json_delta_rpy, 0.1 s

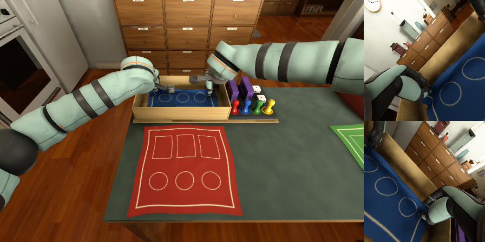R 729 -91 29, 0 0 -100, 100 0 0, 0, tips 10 37 102, 16 49 105, 2 50 105. L 749 94 33, 26 0 -97, -97 0 -26, 0, tips 14 -37 103, 19 -46 105, 4 -44 104. Base. Head 0 28. Camera 267 0 402, 66 0 -75, 0 -100 0

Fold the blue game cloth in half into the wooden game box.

{"right": {"thumb": {"thumb_x": -1.0, "thumb_y": -19.0, "thumb_z": 6.0}, "index": {"index_x": 1.0, "index_y": 13.0, "index_z": 4.0}, "middle": {"middle_x": -0.7, "middle_y": 9.1, "middle_z": 2.0}}, "left": {"thumb": {"thumb_x": -2.1, "thumb_y": 17.1, "thumb_z": 6.1}, "index": {"index_x": 0.9, "index_y": -13.0, "index_z": 3.1}, "middle": {"middle_x": -0.4, "middle_y": -7.9, "middle_z": 2.1}}}
